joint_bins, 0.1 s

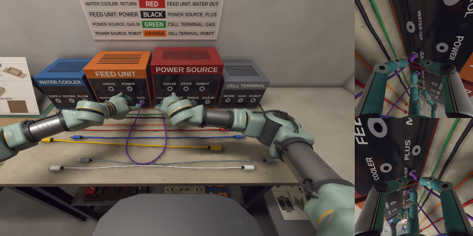R joints 71 16 -83 103 43 -88 -50, 631 47 91, 81 25 -52, -58 35 -73, 29, tips 0 -23 147, 20 11 147, -20 11 147. L joints 67 53 -77 114 43 -60 -73, 630 207 91, 82 -25 -52, 58 36 73, 30, tips 0 23 147, 20 -12 147, -20 -12 146. Torso joints 339. Base. Head 0 45. Camera 108 2 526, 71 0 -71, 0 -100 0

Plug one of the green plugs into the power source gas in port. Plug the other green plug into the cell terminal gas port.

131 129 130 132 136 118 132 53 128 128 128 128 128 128 128 128 128 132 130 128 132 135 120 131 53 128 128 128 128 128 128 128 128 128 128 128 128 128 128 128
